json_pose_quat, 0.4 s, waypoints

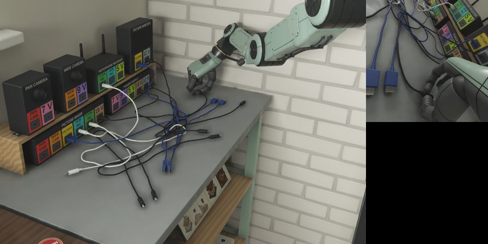R 597 -469 3, 15 -14 -98, 66 75 0, 0, tips 22 44 128, 28 68 131, 8 54 76, -13 52 68. Base. Camera -47 1004 707, 39 -80 -46, -90 -45 2
{"arm": {"position": [0.597, -0.469, 0.003], "rotation": [0.097, 0.353, 0.930, -0.038], "gripper": 0.000, "thumb": [0.022, 0.044, 0.128], "index": [0.028, 0.068, 0.131], "middle": [0.008, 0.054, 0.076], "ring": [-0.013, 0.052, 0.068]}, "base": [0.000, 0.000, 0.000]}

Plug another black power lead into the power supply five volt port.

{"arm": {"rotation": [0.098, 0.354, 0.929, -0.038], "thumb": [0.023, 0.048, 0.126], "index": [0.026, 0.061, 0.126], "middle": [0.008, 0.054, 0.075], "ring": [-0.013, 0.052, 0.067]}}
